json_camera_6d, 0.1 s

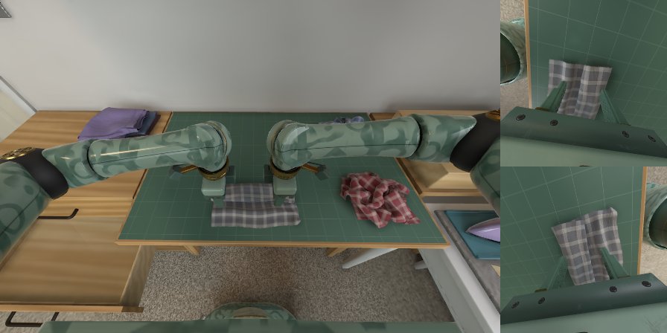R 77 69 526, -1 55 84, 0 84 -55, 62. L -80 72 524, 1 55 83, 1 -83 55, 62. Base. Head 0 52. Camera 1322, 0 -62 -78
{"right": {"position": [0.077, 0.069, 0.526], "rotation": [1.000, 0.006, 0.002, -0.004, 0.838, -0.545], "gripper": 0.062}, "left": {"position": [-0.080, 0.072, 0.524], "rotation": [-1.000, -0.006, 0.012, 0.012, -0.833, 0.553], "gripper": 0.062}, "base": [0.000, 0.000, 0.000], "head": [0.002, 0.901]}

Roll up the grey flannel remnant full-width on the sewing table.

{"right": {"position": [0.084, 0.076, 0.521], "rotation": [1.000, 0.006, 0.002, -0.004, 0.828, -0.561], "gripper": 0.062}, "left": {"position": [-0.081, 0.079, 0.520], "rotation": [-1.000, -0.006, 0.012, 0.012, -0.828, 0.560], "gripper": 0.062}, "base": [0.000, 0.000, 0.000], "head": [0.002, 0.902]}
